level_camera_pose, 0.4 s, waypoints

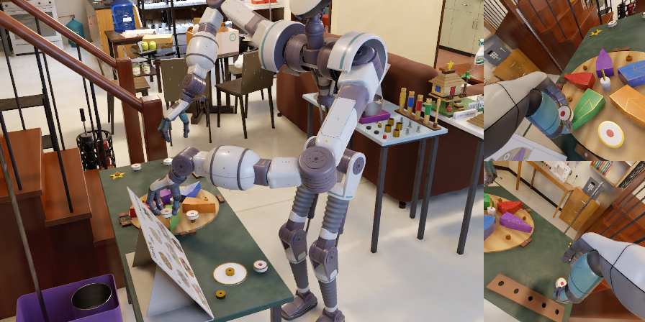R -332 855 2063, 0 100 0, -89 0 -46, 66, tips 21 15 154, 30 101 155, 6 101 154. L -309 927 1529, 1 100 0, 95 -1 -32, 36, tips 21 -29 153, 30 -85 155, 5 -86 154. Camera 1819, -1 43 90, 100 3 0
R417714766500600500411500454066t500500500i500500500m500500500 L423732632501600500595499468036t500500500i500500500m500500500

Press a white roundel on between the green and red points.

Rt500499500 L406737641500600500587500450021t504468491i499521494m501509497
